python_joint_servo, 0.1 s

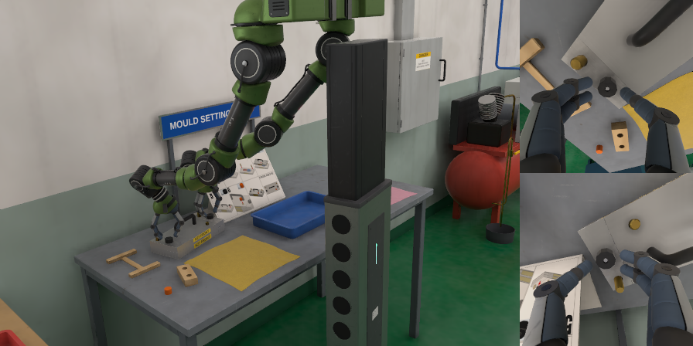R joints -25 34 42 -29 -102 -49, 577 -48 84, 0 2 -100, 26 96 2, 39, tips 0 -29 146, 12 27 147, -12 27 146. L joints 3 24 59 26 -111 44, 558 205 85, 2 1 -100, -71 -70 -2, 39, tips 0 29 145, 12 -28 146, -12 -28 146. Torso joints 830. Base. Camera -740 1349 833, 57 -76 -30, -81 -59 -5
right.servo_j([-0.435, 0.591, 0.731, -0.514, -1.772, -0.858])
right.gripper.move(0.039)
right.move_thumb(0.000, -0.029, 0.146)
right.move_index(0.012, 0.027, 0.147)
right.move_middle(-0.012, 0.027, 0.146)
left.servo_j([0.058, 0.411, 1.033, 0.461, -1.937, 0.774])
left.gripper.move(0.039)
left.move_thumb(0.000, 0.029, 0.145)
left.move_index(0.012, -0.028, 0.146)
left.move_middle(-0.012, -0.028, 0.146)
torso.move(0.830)
base.move(0.000, 0.000, 0.000)

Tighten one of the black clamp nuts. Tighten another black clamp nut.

right.servo_j([-0.471, 0.416, 1.021, -0.695, -1.513, -1.428])
right.move_thumb(0.000, -0.029, 0.145)
left.servo_j([0.105, 0.316, 1.172, 0.662, -1.715, 1.261])
left.move_thumb(0.000, 0.028, 0.145)
left.move_index(0.012, -0.027, 0.146)
left.move_middle(-0.012, -0.027, 0.146)
